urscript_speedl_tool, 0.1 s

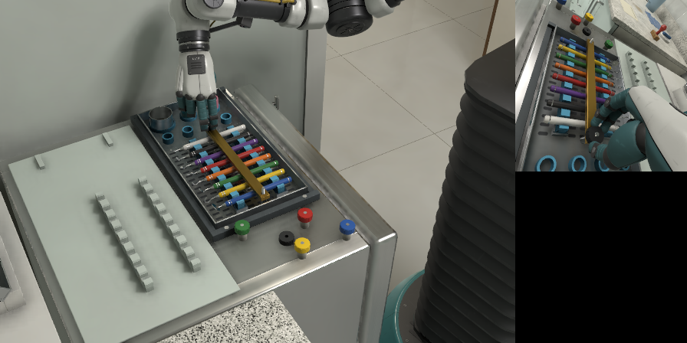R -111 848 1106, 1 100 -3, 9 -3 -100, 17, tips 13 30 124, 25 62 125, 7 62 125, -9 40 62, -21 39 56. Base. Camera 901, -1 67 75, 100 1 0

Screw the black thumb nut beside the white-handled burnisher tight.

speedl(in_tool([0.000, 0.000, 0.000, 0.01, -0.12, 1.60]), a=5)
rq_move(249)
set_thumb([0.000, 0.000, 0.000])
set_index([0.000, 0.000, 0.000])
set_middle([0.000, 0.000, 0.000])
set_ring([0.001, -0.001, -0.017])
set_little([-0.006, -0.010, -0.008])
set_base([0.000, 0.000, 0.00])
